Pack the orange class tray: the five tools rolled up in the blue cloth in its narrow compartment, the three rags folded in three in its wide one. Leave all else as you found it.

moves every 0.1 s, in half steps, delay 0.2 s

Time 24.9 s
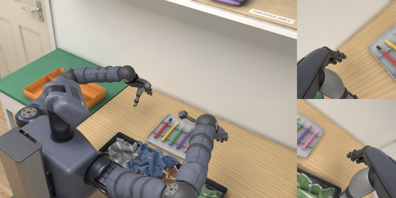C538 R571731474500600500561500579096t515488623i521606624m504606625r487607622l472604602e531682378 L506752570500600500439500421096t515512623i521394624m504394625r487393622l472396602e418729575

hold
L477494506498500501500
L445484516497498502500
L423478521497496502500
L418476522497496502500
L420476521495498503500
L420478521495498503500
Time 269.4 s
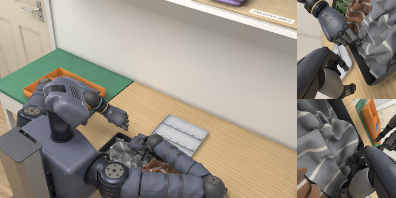C538 R505787513520592535416498554038t515510624i515583625m506544574r490540566l478539559e566731423 L482770537527587542417500555020t515477625i515429625m506457574r490460566l478461559e388746576

R500514500
hold
hold
R503502501498500501500
Rt501501500
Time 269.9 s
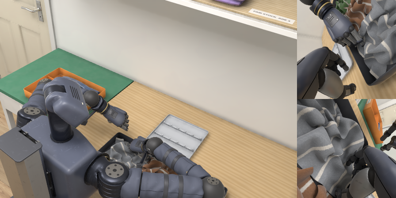C538 R505790513520592535416498554038t514510624i515583625m506544574r490540566l478539559e566733423 L482770537527587542417500555020t515477625i515429625m506457574r490460566l478461559e388746576

hold
R500502500
Rt502501500
R500502500500500500500
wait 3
Rt502500501
Rt502504500i500496500
Rt501505500i500495500
R502502499t501504500i500495500
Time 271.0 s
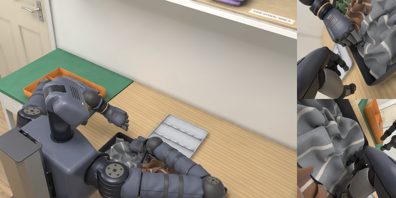C538 R505790513520592534416498554037t514511624i515583625m506544574r490540566l478539559e566733424 L482770537527587542417500555020t515477625i515429625m506457574r490460566l478461559e388746576

R503502498t501504500i500495500
Rt501504500i500495500
R503502498t501504500
Rt501504500i500496500
R502502499t501504500i500496500
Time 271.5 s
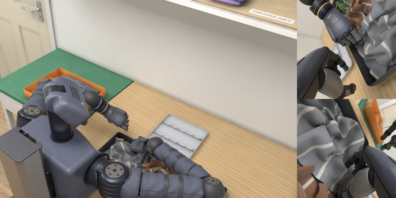C538 R506790512520592534416498554029t514515624i515575625m506544574r490540566l478539559e566733423 L482770537527587542417500555020t515477625i515429625m506457574r490460566l478461559e388746576

R502502499t501504500i500496500
R503502498t501505500i500496500
Ri500496500
R502502499t501504500i500496500
R502502499t502505500i500495500
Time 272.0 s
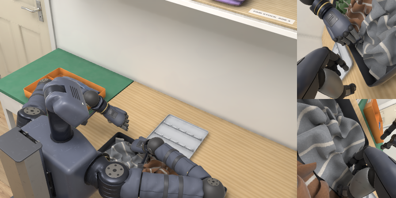C538 R507790512520592534416498554022t514519624i515570625m506544574r490540566l478539559e566733422 L482770537527587542417500555020t515477625i515429625m506457574r490460566l478461559e388746576

R503502498i500495500
R503502498t501505500i500495500
Rt501505500i500495500
R502502499t501505500i500495500
R502502499t501505500i500495500
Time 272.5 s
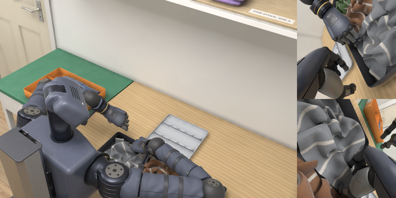C538 R507790512520592534416498554015t514524624i515564626m506544574r490540566l478539559e566733421 L482770537527587542417500555020t515477625i515429625m506457574r490460566l478461559e388746576

R502502499t501505500i500494500
Rt501505500i501494500
Rt501505500i501493500
Rt501505500i501492499
Rt500505500i501492498
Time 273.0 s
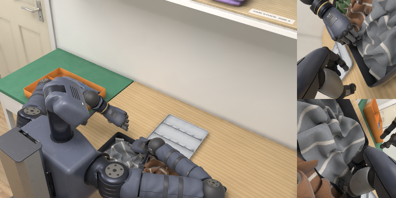C538 R507790512520592534416498554005t514530624i516558626m506544574r490540566l478539559e566732421 L482770537527587542417500555020t515477625i515429625m506457574r490460566l478461559e388746576

Rt500505500i501492498
Rt501505500
Rt501506500
Rt501507500
hold
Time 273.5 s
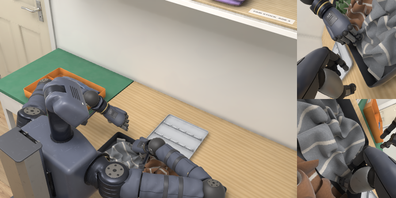C538 R508790511520592534416498554000t514535625i517550625m506544574r490540566l478539559e566732421 L482770537527587542417500555020t515477625i515429625m506457574r490460566l478461559e388746576

Rt502514495i502488495m500500499r500500499l501500499
Rt504526489i505475488m500500497r500500497l501500498
Rt505535482i507466480l501500497
Rm500500497r500500497
Rt505535483i507467481m500500497r500500497l501500497
Rm500500497r500500497
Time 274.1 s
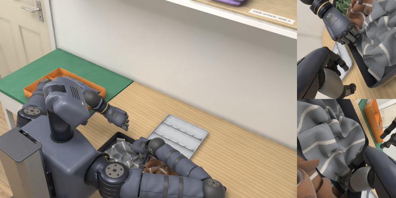C538 R508790511520592534416498554000t514537625i517551625m506544571r490540564l479539557e566732421 L482770537527587542417500555020t515477625i515429625m506457574r490460566l478461559e388746576

Rm500500497r500500497l500501498
Rm500500497r500500497l500500498
Rm500500497l500500498
Rm500500497r500501497l500501498
Rm500500497
R500500500l500501499
R502494499m500501498r499501499l500501499
